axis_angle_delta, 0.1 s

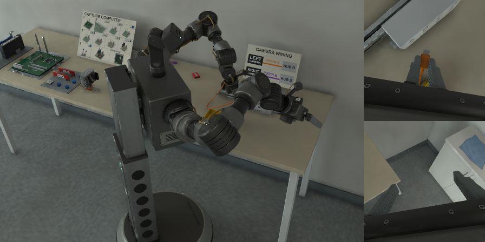R 465 -476 410, 72 -9 -69, 23 -91 35, 110. L 514 125 93, 37 -6 -93, -16 -99 0, 16. Base. Camera -318 -1419 1366, 24 74 -63, 94 -34 -4

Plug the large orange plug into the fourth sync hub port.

right position: 0.0 0.0 0.0; rotation: 0.31 -0.30 0.90 0.1
left position: 2.8 -4.3 -1.1; rotation: 0.00 0.00 1.00 18.0; gripper: 0.0
base: 0.0 0.0 0.0
